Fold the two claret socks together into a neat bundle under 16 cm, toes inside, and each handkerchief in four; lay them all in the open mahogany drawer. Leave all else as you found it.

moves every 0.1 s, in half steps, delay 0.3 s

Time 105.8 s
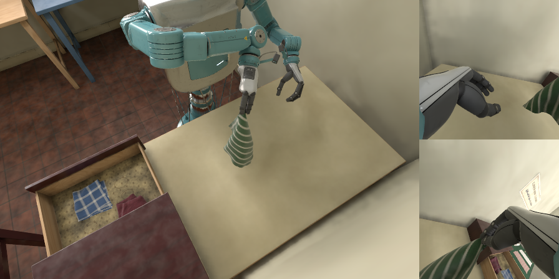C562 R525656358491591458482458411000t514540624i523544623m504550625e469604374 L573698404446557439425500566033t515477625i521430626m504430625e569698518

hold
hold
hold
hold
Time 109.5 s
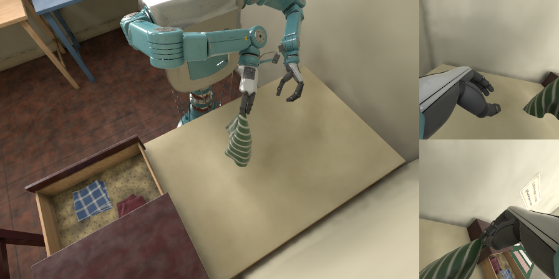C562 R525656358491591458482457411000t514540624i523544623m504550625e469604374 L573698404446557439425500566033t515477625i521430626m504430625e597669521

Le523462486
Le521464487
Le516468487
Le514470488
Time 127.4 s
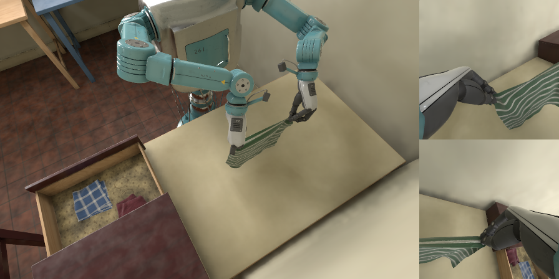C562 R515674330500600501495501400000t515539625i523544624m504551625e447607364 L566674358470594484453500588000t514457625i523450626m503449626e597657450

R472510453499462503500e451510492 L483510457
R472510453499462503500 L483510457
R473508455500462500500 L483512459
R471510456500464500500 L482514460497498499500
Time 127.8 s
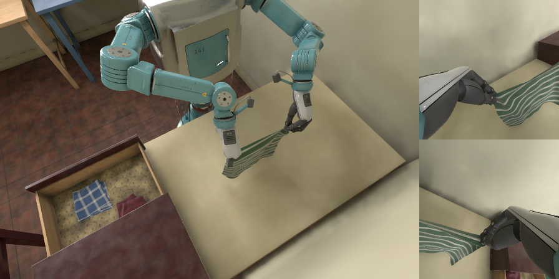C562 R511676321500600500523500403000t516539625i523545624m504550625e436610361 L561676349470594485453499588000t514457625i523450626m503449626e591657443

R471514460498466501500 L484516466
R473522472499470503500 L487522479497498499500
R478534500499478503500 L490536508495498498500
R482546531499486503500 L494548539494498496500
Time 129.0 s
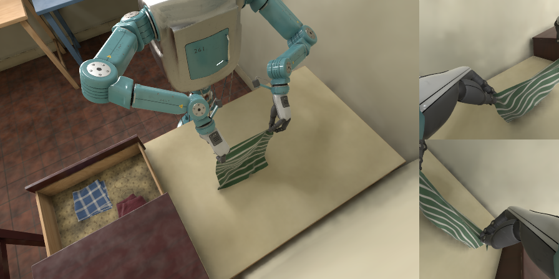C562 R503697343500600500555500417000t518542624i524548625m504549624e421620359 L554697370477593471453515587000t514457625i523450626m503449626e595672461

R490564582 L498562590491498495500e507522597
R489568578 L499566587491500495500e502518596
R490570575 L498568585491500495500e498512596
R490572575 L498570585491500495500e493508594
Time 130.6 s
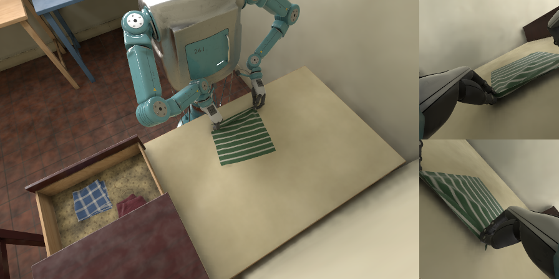C562 R500744399501600500555500417000t518542624i524548625m504548624e446667366 L551745426487587452456538581000t514457625i523450626m503449626e590681518

R500500500500500500500
hold
hold
hold
R493502494
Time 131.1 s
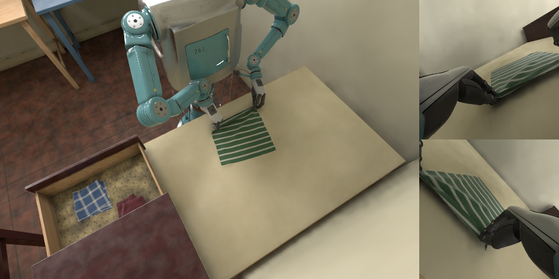C562 R501744399501600501555500417000t518542624i524548625m504548624e446667366 L551745426488587452456538581000t514457625i523450626m503449626e590681518

R490504491497500503500t499509496i496494497m500502500 L502498506t502486495i497508497m501503498
R488504492t498493500i498509501m500515502 L501498508t501505499i499489501m501488500
R489504494497502503500t497477501i499526502m500522502 L502498510t501520500i500479501m500476500
R492502497t499475500i500528501m500524500 L502496510t500525499i499477500m501479500
R494498500i499522499m500518499 L499496509t500524499i499481498m501484499
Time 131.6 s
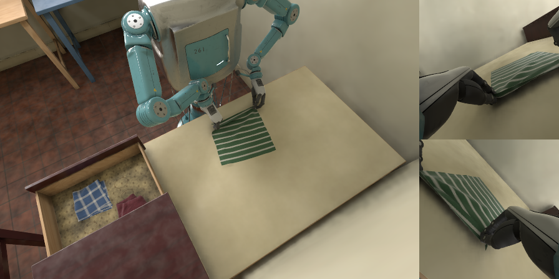C562 R500745399501600500556500417000t516540624i522549625m504554625e445667366 L552745426488587452456538581000t515458625i522447626m503447625e590681518

R488492503i499511498 L501490513t500513499m501492500
R481484501t500497500m500503500 L505482517i500496499m500495500
R476474499500498500500e471492492 L514472523502502499500
R472466494500496500500e457490489 L519466520504504498500
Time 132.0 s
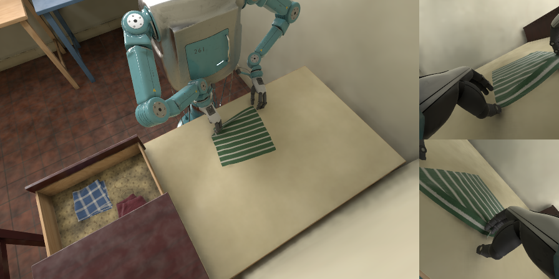C562 R497744399500600500555500416047t515516624i521577626m504579625e444667366 L553744429488587452456538581047t515484624i521423625m504423625e591679520

R477462481501492502500e455472484 L526460507509508496500
R489458468501486502500 L535458490515514494500
R499456455500480500500 L540456475520520490500
R505456448500478500500e439446484 L542454466523524488500
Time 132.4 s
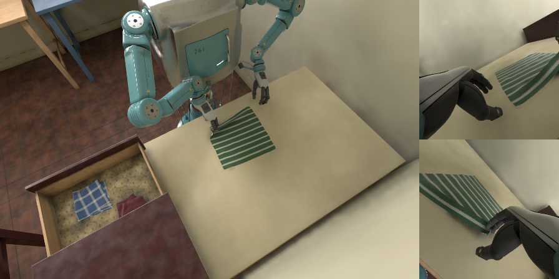C562 R492736396499600500559500419048t515515624i521578625m504578625e436664363 L557736432487590457460535585049t515485624i521422625m504421625e597670522

R506454446500478500500e437446489 L542452461525524488500
R505454444500478500500 L541452462525524488500
R506454446500476500500 L541454464525524488500
R506454446501476502500 L543456463525524488500
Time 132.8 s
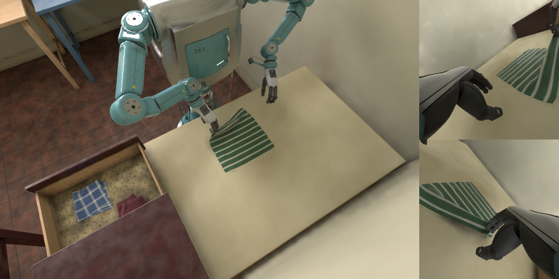C562 R493727385499600500571500429048t515515624i521578625m504578625e425651360 L567727425490596475478523595049t515485624i521422625m504421625e604659517

R507456448501478502500 L540458464523522488500
R506462452500480500500 L535460469521520489500
R503472464500486500500e472472505 L525470477517516493500
R502480478500490500500e478488505 L516482485511512495500
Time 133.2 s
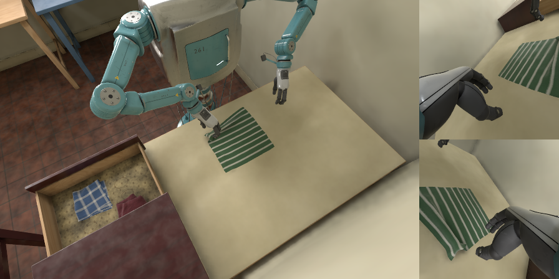C562 R494717374498600500582501443048t515515624i521578625m504578625e415638359 L576717418497600493496507600049t515485624i521422625m504421625e608653510

R502490488e488498503 L506492493
hold
hold
L500500500
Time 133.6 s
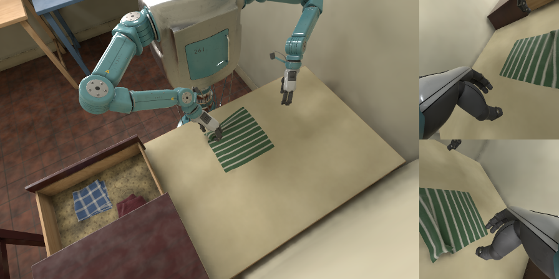C562 R494714369499600500585501448048t515515624i521578625m504578625e411634360 L579714416499600500503500600049t515485624i521422625m504421625e610652505

hold
R503500501
R508500503497498499500
R516502507497496497500e508518499
R524502512497494497500e510530498
R530502516494494496500e516538498
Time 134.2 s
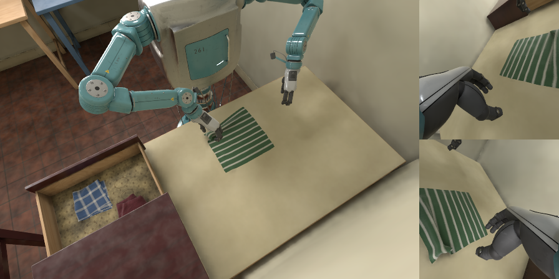C562 R495714370499600499586500448048t515515624i521578625m504578625e412634360 L579714416499600500503500600049t515485624i521422625m504421625e610652505

R538502519493492494500e519546499
R543500521493494492500e522556502
R548498522493496492500e524564505
R550496521494498490500e524572512
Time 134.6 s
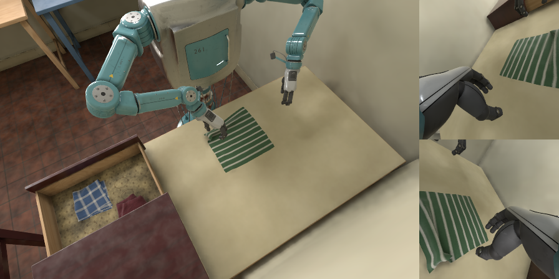C562 R501714373502600495588496452048t515515624i521578625m504578625e415642360 L579714416499600500503500600049t515485624i521422625m504421625e610652505

R550496521495500487500e520578518
R544494517495506487500e519584525
R537492511497510488500e516588534
R529494503500516489500e510588541
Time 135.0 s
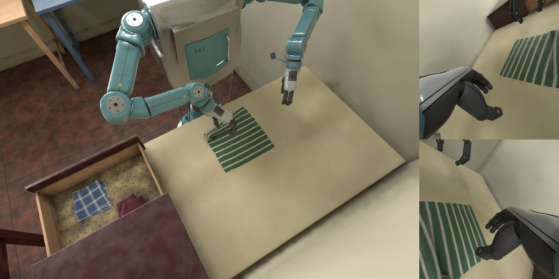C562 R513713377510599490588486454048t515515624i521578625m504578625e420657362 L579714416499600500503500600049t515485624i521422625m504421625e610652505

R517500495501520493500e507588549
R506506489502524495500e504584557
R493512483506528498500e499578561
R478518479507532501500e496572564
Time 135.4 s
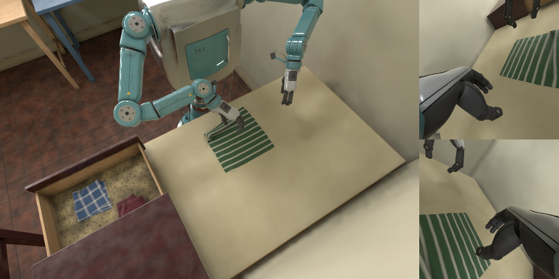C562 R519712378515598489581481445048t515515624i521578625m504578625e423675370 L579714416499600500503500600049t515485624i521422625m504421625e610652505

R467526477509532505500e492564566
R460532477509530507500e490554567
R456534481510528509500e491546562
R453534487509526511500e490538556
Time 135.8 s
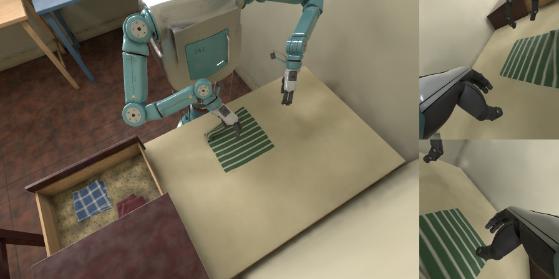C562 R515716374512599491567486428048t515515624i521578625m504578625e422691383 L579714416499600500503500600049t515485624i521422625m504421625e610652505

R457532489508522510500e492528549
R462526492507518508500e492520540
R470520495505514507500e494516528
R482514499502508506500e498510516
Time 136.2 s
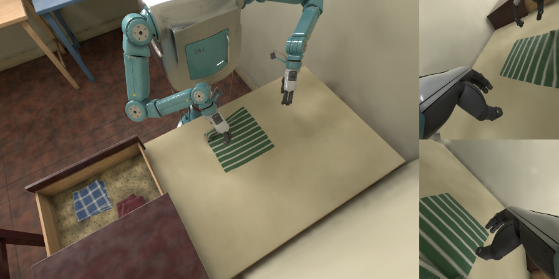C562 R504724370503600498552497414048t515515624i521578625m504578625e420699396 L579714416499600500503500600049t515485624i521422625m504421625e610652505

R492506501e500504506
Re501500502
R500498500500500500500
hold
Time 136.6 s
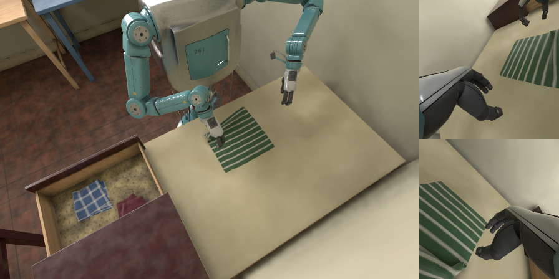C562 R500726370500600500547500412048t515515624i521578625m504578625e419701400 L579714416499600500503500600049t515485624i521422625m504421625e610652505

R502500499
L494504496500496500500
R500502500 L485508489500492500500
R500506500 L468514481502484499500
R500508500 L454522471502476499500
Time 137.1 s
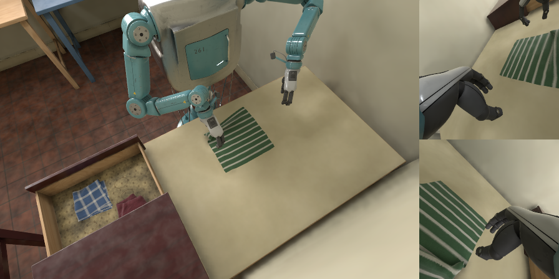C562 R500726370500600500547500412048t515515624i521578625m504578625e419701400 L578714415499600500502500600049t515485624i521422625m504421625e610652505

R500508500 L444526462500470500500
R500510500 L440528458500468500500e474570420
R500512500 L437532457499466498500e463572416
R500512500 L437534457499466498500
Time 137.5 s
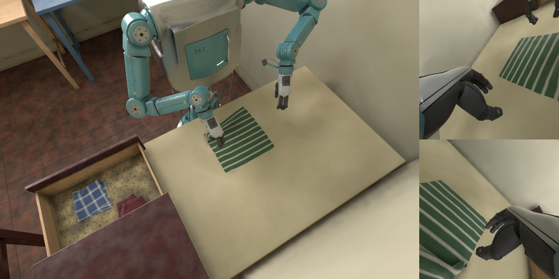C562 R500727370500600500547500412048t515515624i521578625m504578625e419701400 L569718410499600501486499599049t515485624i521422625m504421625e608663494

R500514500 L441540461500470500500
R500516500 L450546467500474500500
R500514500 L464542476499482498500
R500510500 L475532486499488498500
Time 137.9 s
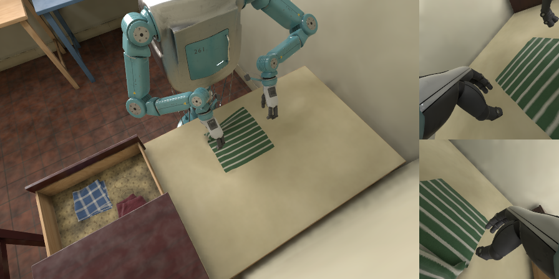C562 R500731370500600500547500412048t515515624i521578625m504578625e418701401 L555727400500600501460499592049t515485624i521422625m504421625e598678477

L489516494500494500500
hold
hold
R500514500 L500514500
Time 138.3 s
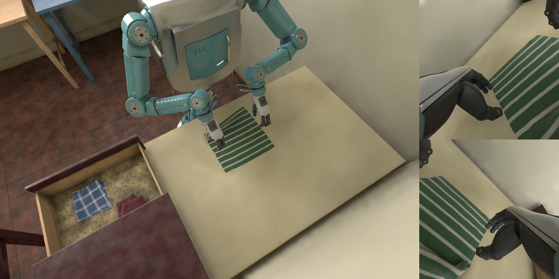C562 R500732370500600500547500412048t515515624i521578625m504578625e418702402 L550732397500600501453499588049t515485624i521422625m504421625e591685472

R500530500 L499530498
R500550500 L499550498
R498562501 L500562500498500501500e489512509
R499558503 L500558500e490512506
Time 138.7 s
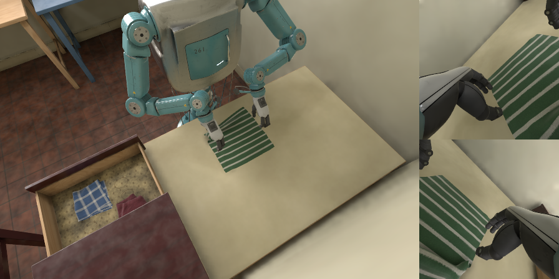C562 R500737370500600500547500412048t515515624i521578625m504578625e417702403 L550737397500600501453499588049t515485624i521422625m504421625e590686472

R501542502502500499500 L500542500e491510504
R500528500 L500528500
R500514500 L500514500
R498508501 Lt500499500
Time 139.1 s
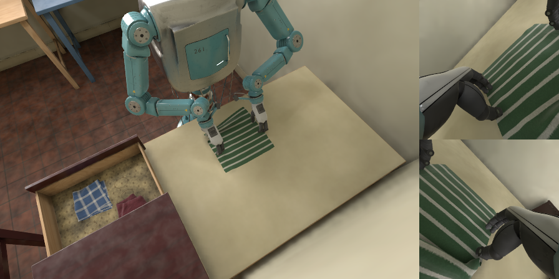C562 R500747370500600500547500412048t515515624i521578625m504578625e416703406 L550747397500600500453500588049t515485624i521422625m504421625e588688473

R500508500501500502500
Rm500501500 Li500499500
hold
Rt501504500i500497500m500498500 Lt500497500i500502500m500502500
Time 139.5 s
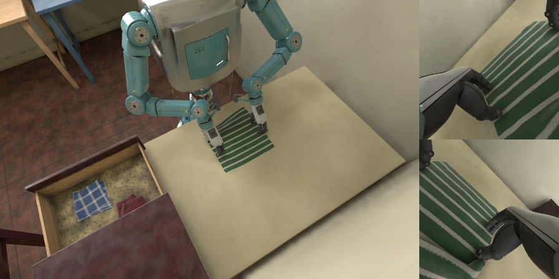C562 R500748370500600500547500412048t515515624i521578625m504577625e416703406 L550748397500600499453500588048t515485624i521422625m504422625e587689474

R498508501t501506500i500495500m500496500 Lt500495500i500505500m500504500
R498510501
Rt500505500i500495500m500496500 Lt501495500i500505500m500504500
Rt500505500i500495500m500496500 Lt501495500i500504500m500504500
R498508501i500495500m500496500 Li500504500m500504500
Rt500505500i500495500m500496500 Lt501495500i500504500m500504500
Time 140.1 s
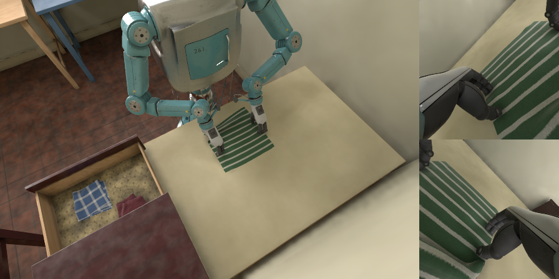C562 R500748370500600500547500412041t515517624i521574625m504574625e416703406 L550748397500600499453500588043t514483624i521425625m504425625e587689474

Rt500505500i500495500m500496501 Li500504500m500504500
R498510501t500505500i500495500m500496501 Lt501495500i500504500m500504500
Rt500505500i500495500m500495500 Lt501495500i500504500m500504500
Rt500506500i500495500m500495500 Lt501495500i500504500m500504500
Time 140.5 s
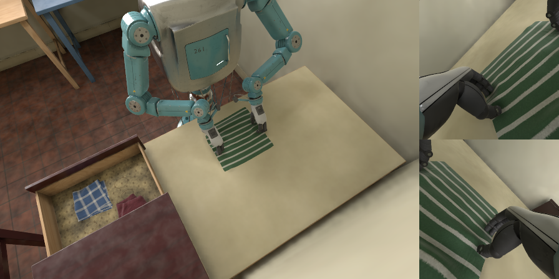C562 R500748370500600500547500412033t515521625i521569625m504569625e416703406 L550748397499600499453500588036t514481624i521430625m504430625e587689474

Ri500495500m500495500 Lt501494500i500504500m500504500
R499508498t501506500i500495500m500495500 Li500504501m500504501
Rt501506500i500495500m500495500 Lt500494499i500504500m500504500
Rt500506500i500494500m500495500 L503508501t500494500i500505500m500505500
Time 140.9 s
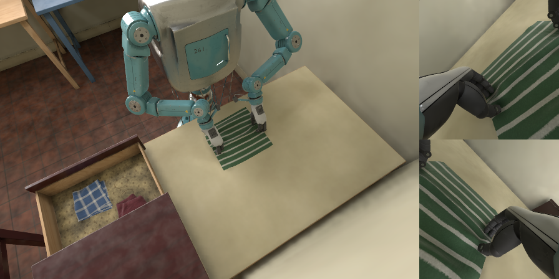C562 R500748370500600501547500412024t514524625i521563625m504563625e416703406 L550748397499600500453500588029t515479625i521434625m504435625e587689474

R498510501t500506500i500494500m500495500 Lt500495500i500506500m500505500
Rt500507500i500494500m500495500 Lt500496500m500505500
Rt500507500i500493500m500495500 Lt500494500i500505500m500505500
Rt501507499i500493499m500495500 L503510501t500494500i500506500m500505500
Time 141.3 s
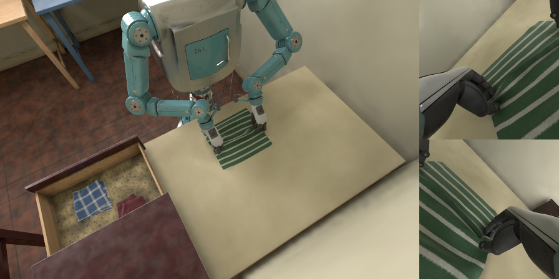C562 R500747370500600501547500412012t515530625i521558626m504557625e417703406 L550748396500600499453501588018t515473624i521440625m504440625e587689474

Rt501504499i500493498m500494500 Lt500494500i500505500m500505500
R497508499t501502499m500494499 L503510501t500493499i500506499m500505500
Rt501509498i499495499m500498499 L503510501502500499500t500492500i500506499m500505500
R498510501t501515496i499492497m501498498 L503508501t500492499i500505499m500505500
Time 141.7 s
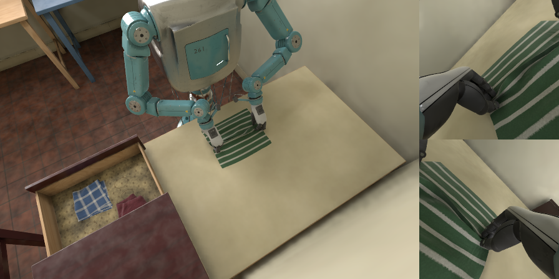C562 R500748370500600501547500412000t515535625i521550626m504551626e417703406 L550747397499600499453500588007t515469625i521447626m504447625e587689474

Rt502520493i498489495m501497497 Lt501493498i500502499m500502499
Rt502520493i498489495m501495497 Lt501486496i499506498m501505498
Rm500494497 Lt501481494i499510496m501507497
Lt501479493i499510496
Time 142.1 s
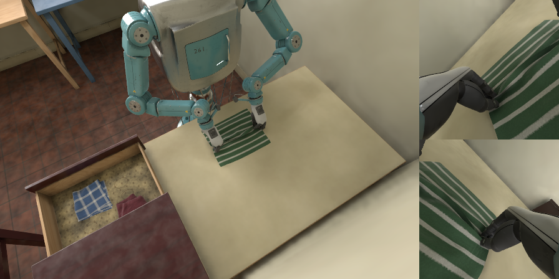C562 R500748370500600501547500412000t515535625i522549625m504551626e417703406 L550747397500600500453500588001t515466626i521451625m504450626e587688473

Ri500488495 Lm500504498
Lt501479493
hold
hold
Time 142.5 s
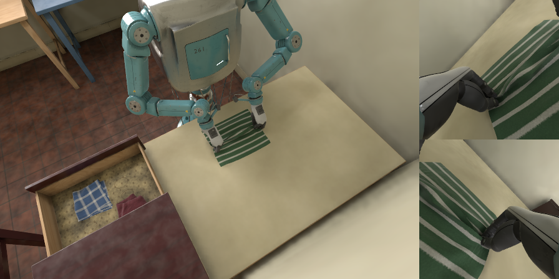C562 R500748370500600501547500412000t514536625i520550625m504551625e417703406 L550747397499600500453500588000t515465625i522452625m504455624e587689473

R498496496 L504496498m501504498
R498478496 L504478498i498511495
R500446494 L505446496
R500420494 L506420498
R501406493 L505406496i495510496e520470481
R503400490 L506402493e519468473
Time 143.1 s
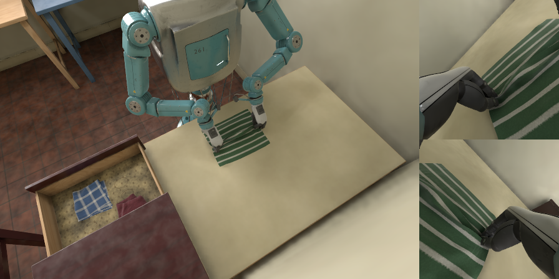C562 R500742370500600501547501412000t514536625i521550625m504551625e417703405 L551742396500600500453500588000t516465625i525453625m505454625e589687473

R505400487 L507402491e518466471
R508406484 L509406485502500499500
R517426472 L518424471i499512495
R527452455 L527450455
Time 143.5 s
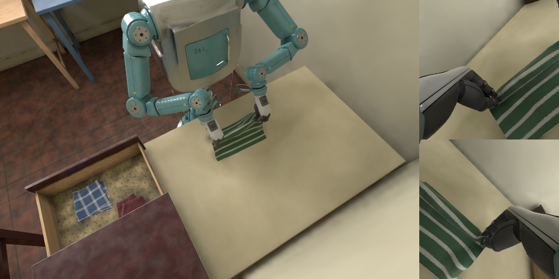C562 R500724368500600500547500412000t514536625i521550625m504551625e421701398 L552724395500600500453500588000t515464625i521452625m505454625e593681469

R537478433 L538478435i498511495
R547496418 L547496420
R551506412e544472465 L551506412
R553508412e546468464 L553508412
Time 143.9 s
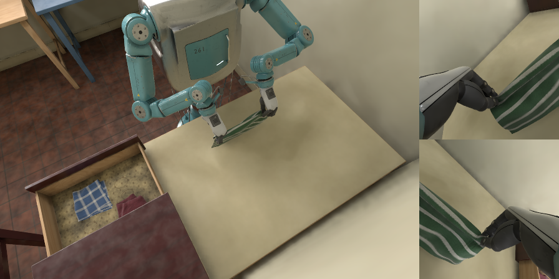C562 R505710361500600501547501412000t514536625i521550625m504551625e431696390 L556710388500600501453499588000t516464625i524453625m505454625e594675462

R553508412 L553508412
R553510412 L553508414497498499500
R550508415 L550508417e479478453
R544508424 L544508424
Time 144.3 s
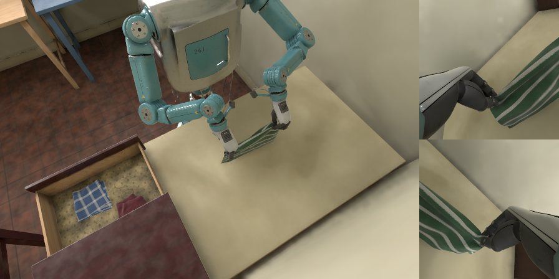C562 R517711340499600501547502412000t514536625i521550625m504551625e441690383 L568711367500600501453499588000t515464625i522452625m505454625e591672453

R532506441 L535506443
R521506461 L522506465
R510502483 L510502483
R502500495
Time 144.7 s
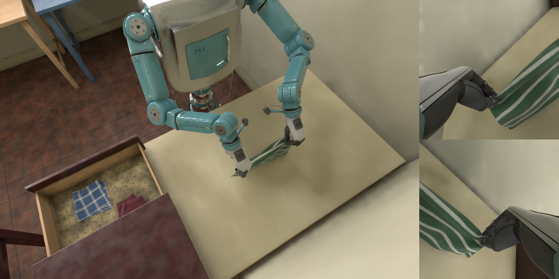C562 R525713325499600502547502412000t514536625i521550625m504551625e452682378 L577712353500600501452499588000t515464625i522452625m505454625e586668444

L502500499
hold
R500502500
hold
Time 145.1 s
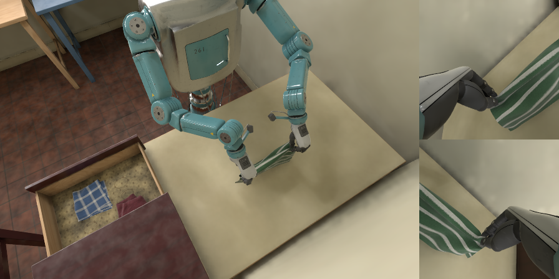C562 R527713322500600501547501412000t514536625i521550625m504551625e454681377 L578713349500600500452500588000t515464625i522452625m505454625e585667442

hold
R500502500
hold
hold
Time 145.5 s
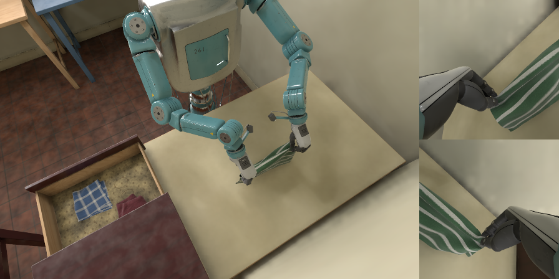C562 R527713322500600501547501412000t514536625i521550625m504551625e453681377 L579713349500600500452500588000t515464625i522452625m505454625e585667442

hold
hold
hold
hold
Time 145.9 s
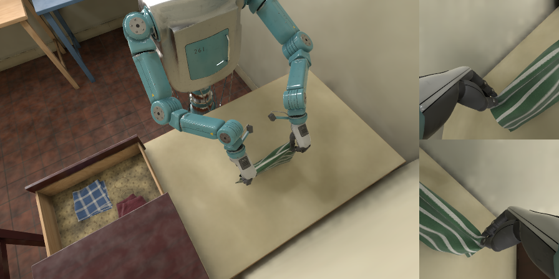C562 R527713322500600501547501412000t514536625i521550625m504551625e453681378 L579713349500600500452500588000t515464625i522452625m505454625e585667442

hold
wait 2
R496508506496500500500 L497510508497500499500
R490520517492500497500 L490520517491500495500
R481536534485500491500 L481536534485500491500
